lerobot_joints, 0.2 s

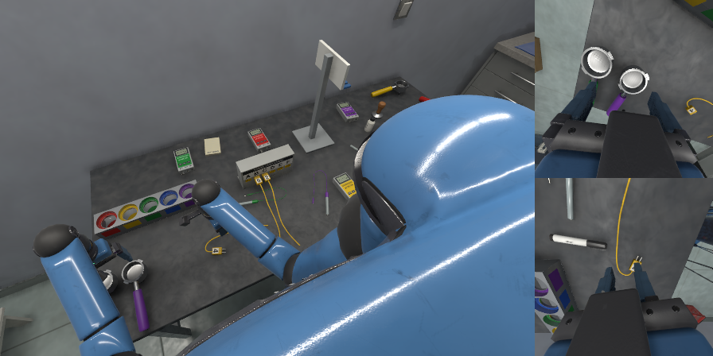R joints -14 4 105 0 -109 106, 446 -125 115, 0 0 -100, -100 4 0, 36. L joints -2 16 94 0 -110 2, 526 203 142, 0 0 -100, 0 -100 0, 94. Torso joints 804. Base. Camera 87 -45 880, 45 -36 -82, -62 -78 0
{"right_j1.pos": -14.0, "right_j2.pos": 4.4, "right_j3.pos": 104.7, "right_j4.pos": -0.1, "right_j5.pos": -109.2, "right_j6.pos": 106.2, "right_grip.pos": 38, "left_j1.pos": -1.7, "left_j2.pos": 16.0, "left_j3.pos": 94.2, "left_j4.pos": 0.0, "left_j5.pos": -110.3, "left_j6.pos": 1.7, "left_grip.pos": 100, "t1.pos": 804.3, "forward.pos": 0.0, "left.pos": 0.0, "turn_left.pos": 0.0}

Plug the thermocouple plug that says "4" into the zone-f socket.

{"right_j1.pos": -18.6, "right_j2.pos": 4.2, "right_j3.pos": 104.9, "right_j4.pos": 0.2, "right_j5.pos": -108.7, "right_j6.pos": 120.4, "right_grip.pos": 38, "left_j1.pos": -1.7, "left_j2.pos": 16.0, "left_j3.pos": 94.3, "left_j4.pos": 0.0, "left_j5.pos": -110.3, "left_j6.pos": 1.7, "left_grip.pos": 100, "t1.pos": 804.4, "forward.pos": 0.0, "left.pos": 0.0, "turn_left.pos": 0.0}
